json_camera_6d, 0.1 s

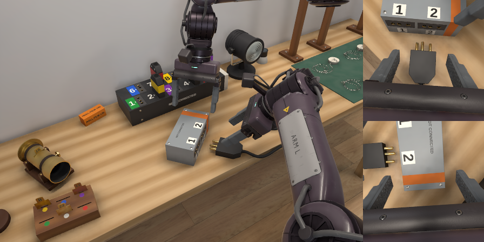R 34 -45 801, -7 92 39, -94 -19 28, 97. L 125 26 747, -57 44 69, 34 -64 69, 71. Camera 600, -5 -74 -67
{"right": {"position": [0.034, -0.045, 0.801], "rotation": [-0.328, 0.352, -0.877, -0.942, -0.187, 0.278], "gripper": 0.097}, "left": {"position": [0.125, 0.026, 0.747], "rotation": [-0.750, -0.625, -0.216, 0.338, -0.643, 0.687], "gripper": 0.071}}

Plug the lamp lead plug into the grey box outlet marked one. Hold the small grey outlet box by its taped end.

{"right": {"position": [0.034, -0.026, 0.811], "rotation": [-0.328, 0.352, -0.876, -0.942, -0.185, 0.279], "gripper": 0.097}, "left": {"position": [0.124, 0.038, 0.758], "rotation": [-0.742, -0.641, -0.198, 0.368, -0.636, 0.679], "gripper": 0.071}}
